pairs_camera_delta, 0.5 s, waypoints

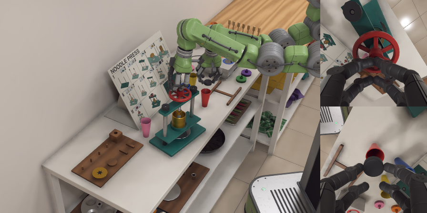R 215 -129 1893, -3 67 74, -99 6 -9, 32, tips 19 -24 147, 18 24 147, -18 17 146, -18 -16 145. L 62 -74 1638, -18 80 57, 29 60 -75, 0, tips 18 6 144, 18 -6 142, -18 -6 144, -18 6 144. Base. Camera 1216, 1 -79 -62

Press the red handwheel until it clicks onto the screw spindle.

R: position x=-12 y=-2 z=-24 rotation rx=+0.0 ry=+0.5 rz=+0.2 grip=-15 thumb thumb_x=+0 thumb_y=+5 thumb_z=-2 index index_x=+0 index_y=-8 index_z=-2 middle middle_x=+0 middle_y=+0 middle_z=+0 ring ring_x=+0 ring_y=+0 ring_z=+0 | L: position x=+25 y=+2 z=-40 rotation rx=-0.5 ry=+0.2 rz=-0.1 grip=+68 thumb thumb_x=+0 thumb_y=+36 thumb_z=+2 index index_x=+0 index_y=-35 index_z=+5 middle middle_x=+0 middle_y=-35 middle_z=+2 ring ring_x=+0 ring_y=+35 ring_z=+2 | base forward=+0 left=+0 turn_left=+0.0
